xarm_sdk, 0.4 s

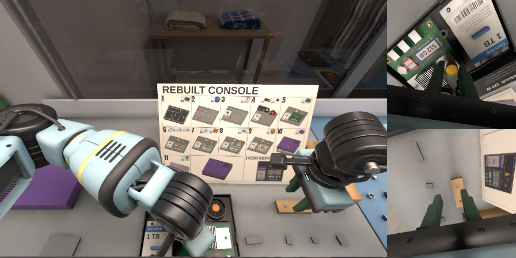R 319 -238 112, 0 0 -100, 100 2 0, 34. L 253 15 55, 0 0 -100, 74 67 0, 25. Base. Head 0 47. Camera 162 0 521, 68 0 -74, 0 -100 0
right.set_servo_cartesian([318.8, -238.3, 112.3, 179.8, 0.0, 91.1])
right.set_gripper_position(261)
left.set_servo_cartesian([252.6, 15.5, 54.6, 179.9, 0.0, 132.1])
left.set_gripper_position(194)
base.move(0.0, 0.0, 0.0)
head.move(0.0, 47.5)

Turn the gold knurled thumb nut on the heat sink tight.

right.set_servo_cartesian([318.8, -238.2, 112.2, 179.8, 0.1, 91.1])
left.set_servo_cartesian([252.9, 15.3, 55.0, 179.9, 0.0, 186.9])
